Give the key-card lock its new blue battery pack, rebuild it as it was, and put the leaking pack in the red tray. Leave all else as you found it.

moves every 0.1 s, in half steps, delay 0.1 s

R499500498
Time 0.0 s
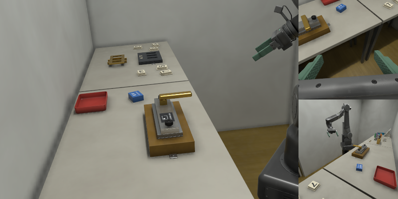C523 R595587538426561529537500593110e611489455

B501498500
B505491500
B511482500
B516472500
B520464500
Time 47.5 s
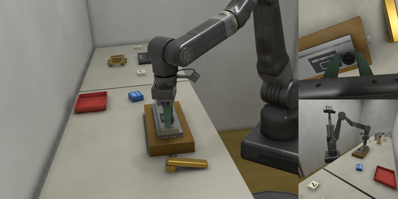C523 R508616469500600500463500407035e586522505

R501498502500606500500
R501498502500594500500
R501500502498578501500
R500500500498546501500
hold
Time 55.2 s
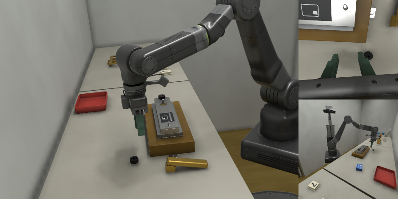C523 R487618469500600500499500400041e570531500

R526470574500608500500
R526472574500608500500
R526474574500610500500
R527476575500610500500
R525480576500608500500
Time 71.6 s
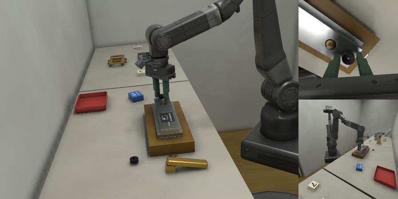C523 R505617523500600500431500572035e589519523

hold
hold
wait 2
R503500501500468500500
R503500501500434500500
R503500501500412500500
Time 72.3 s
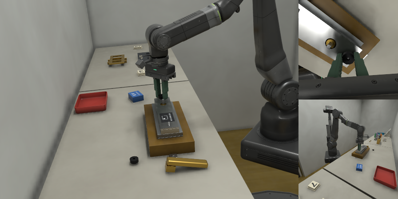C523 R505617523500600500420500559024e589519523

R503500501500398500500
R503500501500394500500
R503500501500392500500
R503500501500392500500
R503500501500392500500
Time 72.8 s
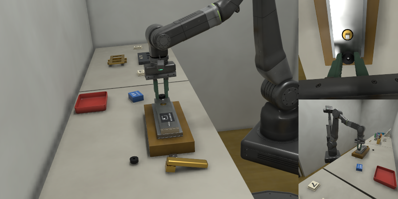C523 R505617523500600500406500467024e589519523

R503500501500392500500
R503500501500392500500
R503500501500392500500
R503500501500392500500
R503500501500392500500
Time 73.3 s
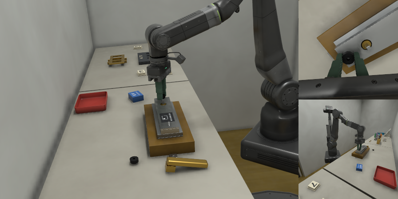C523 R505617523500600500479500402024e589519523

R503500501500392500500
R504500502500392500500
R504500502500392500500
R504500502500394500500
R504500502500394500500
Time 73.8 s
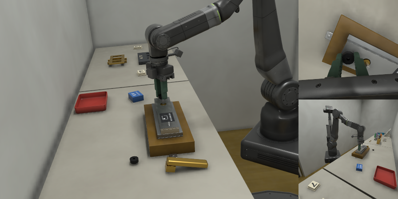C523 R505617523500600500573500432024e589519523

R504500502500392500500
R504500502500392500500
R504500502500392500500
R504500502500392500500
R504500502500392500500
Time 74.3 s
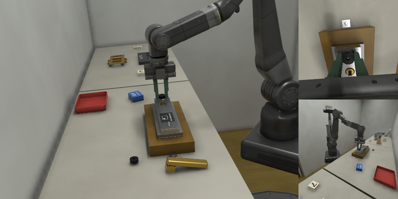C523 R505617523500600500596500527024e589519523

R503500501500392500500
R503500501500392500500
R501500502500394500500
R501500502500406500500
R501500502500424500511
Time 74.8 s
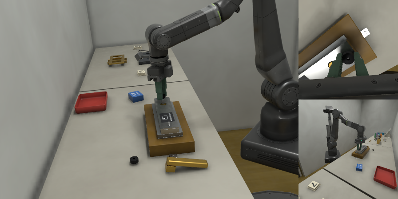C523 R505617523500600500529500596024e589519523

R501500502500456500500
R501500502500484500500
hold
R503498501500506500500
R503498501500534500500
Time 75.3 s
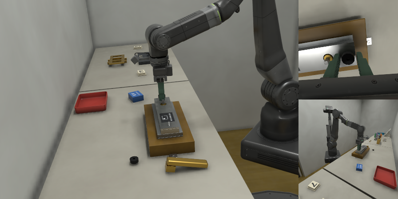C523 R505617523500600500502500600035e589519523

R503498501500564500500
R501498502500588500500
R501498502500602500500
R501500502500606500500
R503500501500608500500
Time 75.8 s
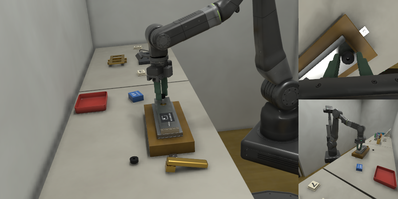C523 R505617523500600500568500573035e588519523

R503498501501608502500
R503498501501608502500
R502500499500608500500
R500500500500608500500
R501498502500608500500
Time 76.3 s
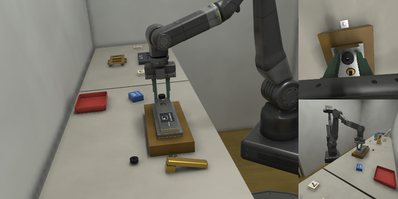C523 R505617523500600500598500479035e589519523

R501498502500608500500
R501498502500610500500
R503500501500610500500
R503500501500608500500
R503498501500608500500
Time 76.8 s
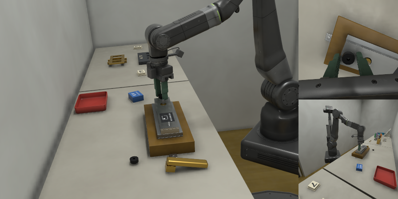C523 R505617523500600500532500405035e588519523

R501498502500608500500
R501498502500608500500
R503500501500608500500
R503500501501608502500
R503498501501608502500
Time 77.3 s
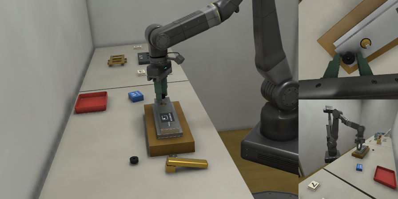C523 R505617523501600500435500424035e589519523

R500498500498606501500
R500498500498594501500
R501500502500578500500
R503500501500546500500
hold
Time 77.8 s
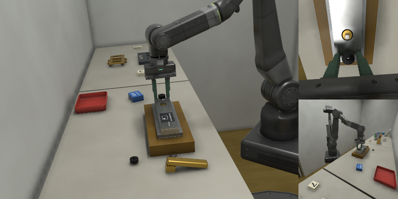C523 R505617523500600500400500499035e589519523

hold
R501498502500500500465
hold
hold
hold
hold
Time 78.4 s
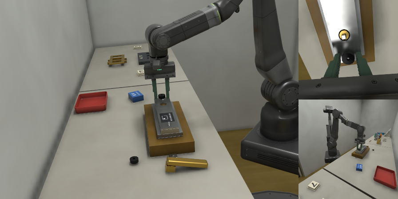C523 R505617523500600500400500502025e588519523

hold
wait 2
R503498501500468500500
R503498501500432500500
R503498501500410500500
R503498501500398500500
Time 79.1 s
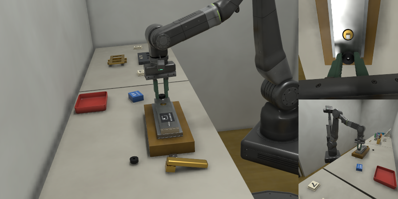C523 R505617523500600500405500469024e589519523

R503498501500394500500
R503498501500392500500
R503498501500392500500
R503498501500392500500
R503498501500390500500
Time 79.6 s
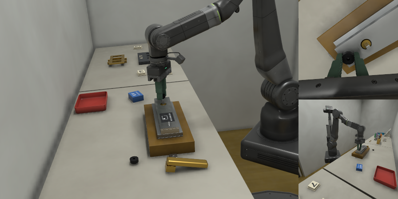C523 R505617523500600500476500403024e588519523

R503498501500390500500
R504498502500392500500
R504498502500392500500
R504498502500392500500
R504498502500392500500
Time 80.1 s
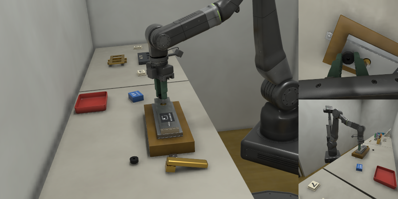C523 R505617523500600500572500430024e589519523

R504498502500392500500
R504498502500390500500
R504498502500390500500
R504498502500392500500
R504498502500392500500
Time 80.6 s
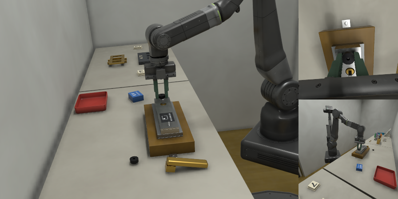C523 R505617523500600500597500526024e589519523

R504498502500392500500
R501498502500392500500
R501498502500394500500
R501498502500404500500
R501498502500422500511
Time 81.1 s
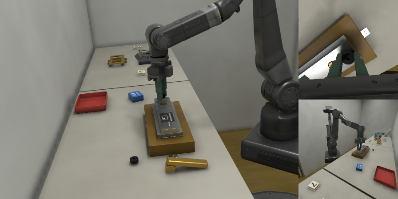C523 R505616523500600500529500596024e589519523

R501498502500456500500
R501498502500486500500
hold
R503500501500506500500
R503500501500532500500
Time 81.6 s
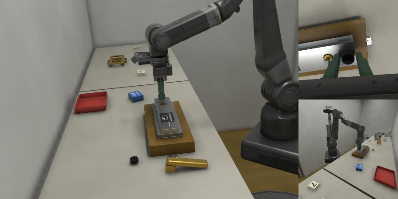C523 R505616523500600500502500600035e589519524

R503498501500562500500
R503498501500588500500
R501498502500602500500
R501500502500606500500
R503500501500608500500
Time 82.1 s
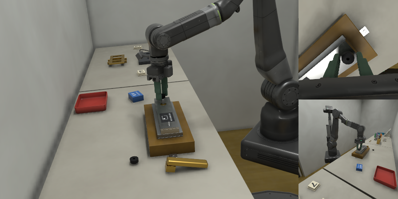C523 R505616523500600500568500573035e589519524

R503498501500608500500
R501498502500608500500
R501498502500610500500
R502500499500610500500
R502498499500608500500
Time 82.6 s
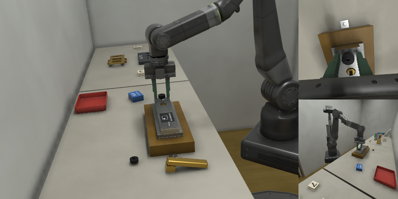C523 R505616523500600500598500478035e589519523

R503498501500608500500
R501498502500608500500
R501500502500608500500
R501500502500608500500
R503500501500608500500
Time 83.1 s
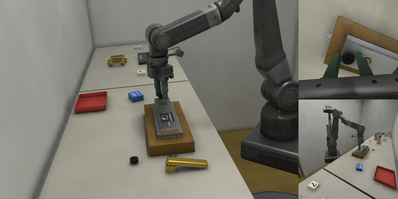C523 R505616523500600500532500405035e589519523

R503498501500608500500
R503498501500608500500
R501498502500608500500
R501500502500608500500
R501500502500610500500
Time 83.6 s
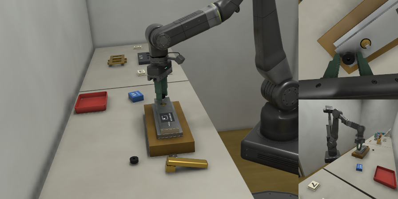C523 R505616523500600500435500424035e588519523

R503498501500606500500
R503498501498594501500
R503498501501578502500
R501498502501546502500
hold
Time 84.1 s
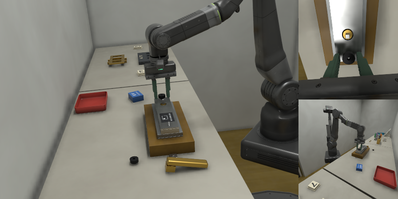C523 R505616523500600500400500499035e589519523

hold
R503500501500500500465
hold
hold
hold
hold
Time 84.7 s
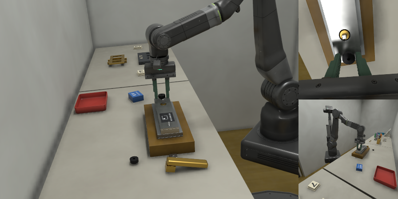C523 R505616523500600500400500502025e589519523

R503498501
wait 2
R503498501500470500500
R503498501499438498500
R503498501499418498500
R503496501500406500500
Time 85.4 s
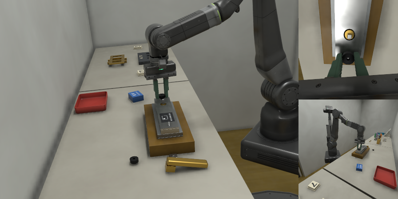C523 R505616523500600500407500463024e589519524

R503496501500400500500
R503496501500400500500
R503496501500400500500
R503494501500400500500
R503494501500400500500
